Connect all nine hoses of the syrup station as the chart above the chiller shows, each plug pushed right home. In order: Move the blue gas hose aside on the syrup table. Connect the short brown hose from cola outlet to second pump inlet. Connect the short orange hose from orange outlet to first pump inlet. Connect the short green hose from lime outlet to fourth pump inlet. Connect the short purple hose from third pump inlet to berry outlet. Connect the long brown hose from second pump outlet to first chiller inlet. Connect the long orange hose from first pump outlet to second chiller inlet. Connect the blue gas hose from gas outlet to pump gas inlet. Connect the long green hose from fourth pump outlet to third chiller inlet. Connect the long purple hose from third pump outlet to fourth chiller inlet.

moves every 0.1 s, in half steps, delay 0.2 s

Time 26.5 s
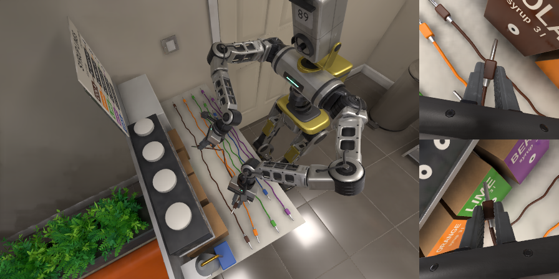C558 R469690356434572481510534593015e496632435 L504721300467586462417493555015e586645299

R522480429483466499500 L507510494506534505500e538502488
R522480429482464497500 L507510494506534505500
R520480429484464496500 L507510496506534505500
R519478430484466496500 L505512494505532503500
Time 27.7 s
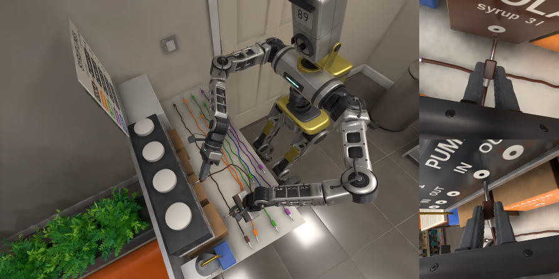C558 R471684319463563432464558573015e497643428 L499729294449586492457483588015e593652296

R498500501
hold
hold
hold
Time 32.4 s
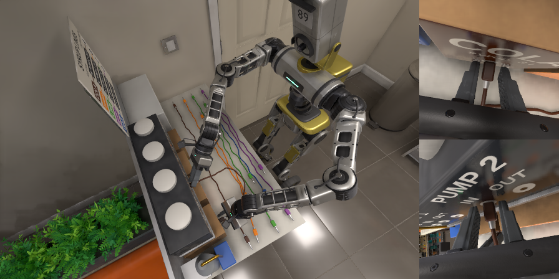C558 R462683314461562432463557573027e499645424 L487728288447584491457482588027e584654299

R523482583507516502500 L555450523498480499500
R512510588511526501500 L550476527498472499500
R502530589513532500500e490472536 L543498531497466497500
R497542587515536500500e495478526 L537506533499462496500
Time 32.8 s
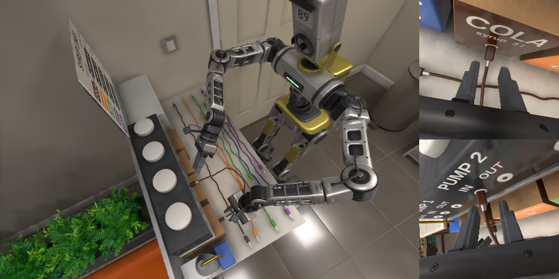C558 R467677330455563437468555578027e494635437 L497717291448584484448484584027e594646296

R495544587515536500500 L536508531499462496500
R497544587515536500500 L538508530497464497500
R495544587516536499500 L539508532497464497500
R496544585516536497500 L537508533499462496500e477494507
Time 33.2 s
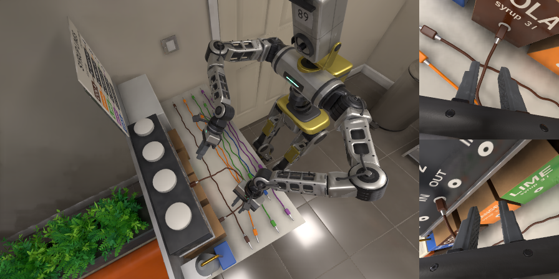C558 R467686348441568457490546588027e493632443 L506718298457585470427487567027e594645297

R496544585513536496500 L537508533498462494500
R499544586513536496500 L537508533498462494500
R499542586515536495500 L537508533499462496500
R498542584515536493500 L535508531501464496500
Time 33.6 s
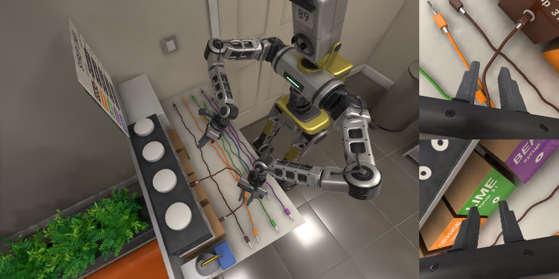C558 R466694364434572478511538592027e492632445 L513719304468585459413490547027e591644298

R496544585512536492500 L532510530501464496500
R496542585512536492500 L525510528500462494500e459502517
R496540585512536492500 L517510528500462494500e454502520
R498542582510536491500 L508512527501464496500e458506519
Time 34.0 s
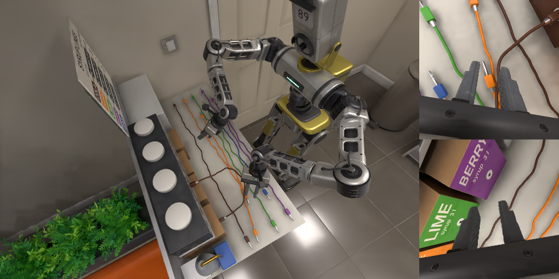C558 R466704385436577506540527588027e490636449 L521721312485586451402493518027e582645300

R498542584510534491500 L501514523501464496500
R498542584510534491500 L487514521501464496500
R498542582509536489500 L476516518501464496500
R498542582509536487500 L467516514501464496500
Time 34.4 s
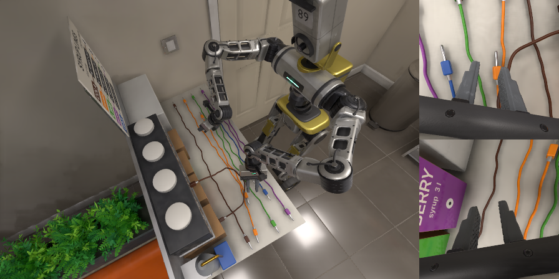C558 R465713404445579528563517576027e487640454 L523724317502586450401497490027e572648305

R499540582507534488500 L462516513501466498500
R499538580505534490500e494516537 L468514512501474498500
R499538573505532490500 L476510509501482498500
R499530559503526491500 L487506504502490499500
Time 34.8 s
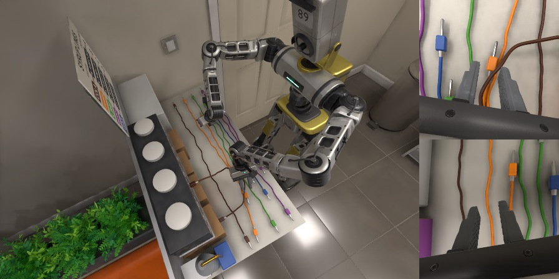C558 R465722422462581545582507557027e486645462 L515728321517587453406500465027e562653313

R499522546502518491500
R499512525501510496500
hold
hold
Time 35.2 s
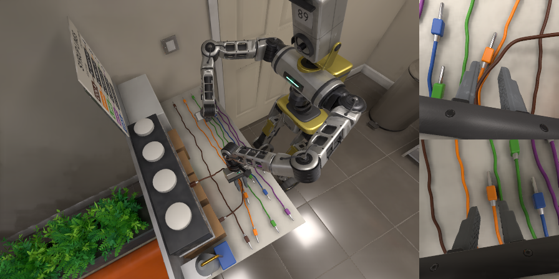C558 R465728433475582551591501542027e485648467 L513729321521587455409501459027e560654314

hold
R496500501504502493497 L501500502498508501500
R492502502506504486496 L501504502498516501500
R492512509507506483500 L503514497498522501500
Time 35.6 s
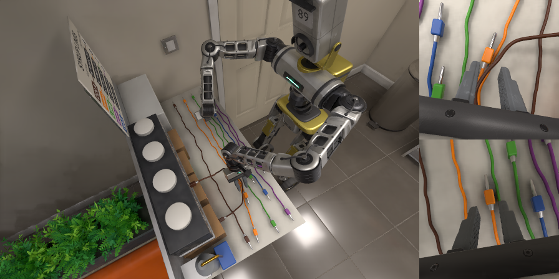C558 R465728434477582552591499541027e485648467 L513729321521587455409501460027e561654314

R491522517507506483500 L505524490500522500500e512498490
R492530521505504490500 L507534483500514500500
R496534522 L506536479
R497534518 L505536482
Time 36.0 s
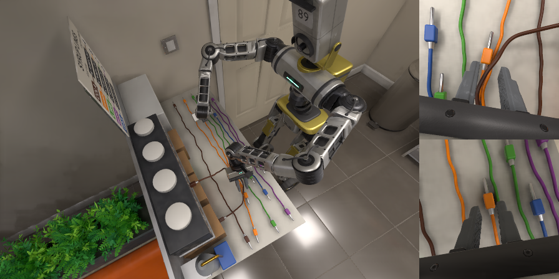C558 R463731436488581557592487537023e485651466 L514731321514586452404500472027e562654313

R498530513 L502530487
R498518507 L503520495
hold
L500500500
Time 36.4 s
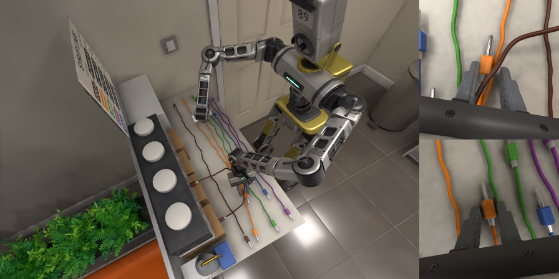C558 R462738440490581558592486536023e485655467 L515740317513586451403500474027e563658312

R500500500500498500477 L500498500500500500473
hold
R500498500500500500500
hold
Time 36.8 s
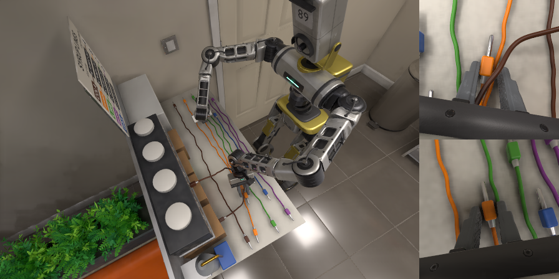C558 R462739440489581558592486537017e485655467 L515740317513586451403500474017e563658312

hold
R500500500 L500500500
hold
hold
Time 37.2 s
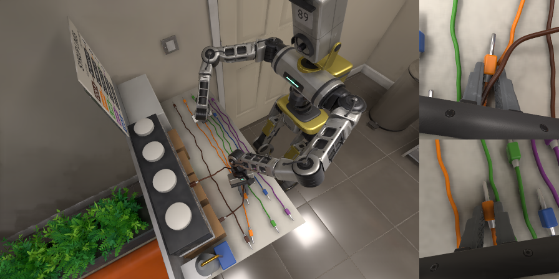C558 R462739440489581558592486537015e485655467 L515740317513586451403500474016e563658312

hold
hold
R512474505500498500500 L507480504500502500500
R526450509499494502500 L518460511500504500500
R534454509497484509500 L535456525500512500500
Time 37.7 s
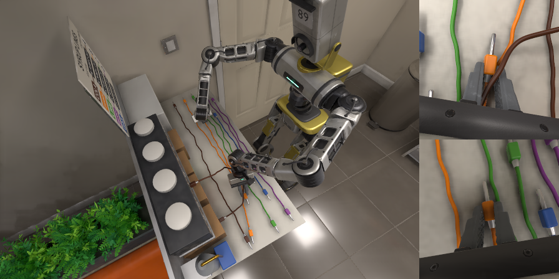C558 R463737440489581558592486537015e485654468 L515738317513586451403500474016e564657311

R538474501494474514500 L548464536500520500500e526468482
R536480487492470515500e503472516 L547468538500526500500e526468484
R534474473491468513500 L541466532500528500500e526472484
R527464450491466511500 L533458519500530500500e532472482
